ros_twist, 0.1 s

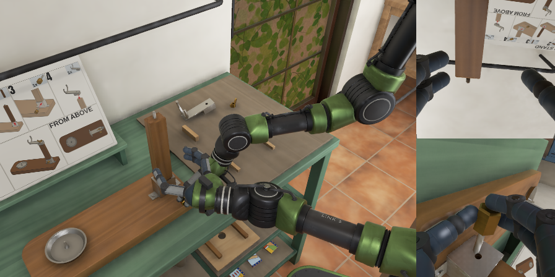R 549 93 71, 45 68 -58, 4 63 78, 10, tips 0 -15 144, 12 8 144, -12 17 147. L 556 129 245, 88 -48 1, 48 88 -2, 72, tips 0 45 145, 12 -44 147, -12 -44 147. Base. Camera 264 657 859, 27 -69 -67, -94 -35 -1

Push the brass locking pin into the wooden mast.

right_twist: {linear: {x: 0.005, y: 0.005, z: -0.004}, angular: {x: -0.03, y: -0.03, z: 0.04}}
right_gripper: {position: 0.000}
right_thumb: {thumb_x: 0.000, thumb_y: 0.000, thumb_z: 0.000}
right_index: {index_x: 0.000, index_y: 0.000, index_z: 0.000}
right_middle: {middle_x: 0.000, middle_y: 0.000, middle_z: 0.000}
left_twist: {linear: {x: 0.000, y: 0.000, z: 0.000}, angular: {x: 0.00, y: 0.00, z: 0.00}}
left_gripper: {position: 0.072}
left_thumb: {thumb_x: 0.000, thumb_y: 0.000, thumb_z: 0.000}
left_index: {index_x: 0.000, index_y: 0.000, index_z: 0.000}
left_middle: {middle_x: 0.000, middle_y: 0.000, middle_z: 0.000}
cmd_vel: {linear: {x: 0.000, y: 0.000}, angular: {z: 0.00}}
